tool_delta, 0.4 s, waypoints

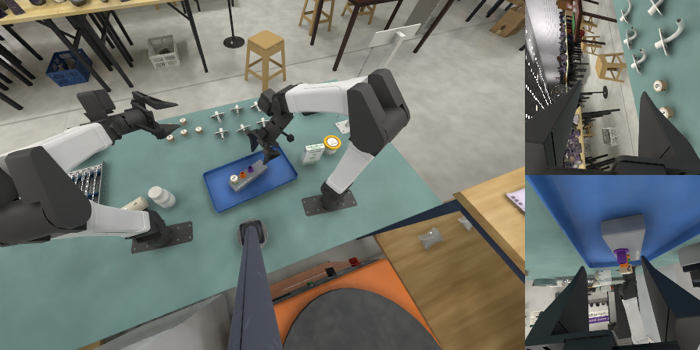R -12 562 376, -58 70 -41, 62 6 -78, 70. L -298 440 459, 54 36 76, -19 93 -31, 75. Camera 626, 0 89 46, 100 0 0

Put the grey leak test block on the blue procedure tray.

R488503458499501501500 L500500500500500500500
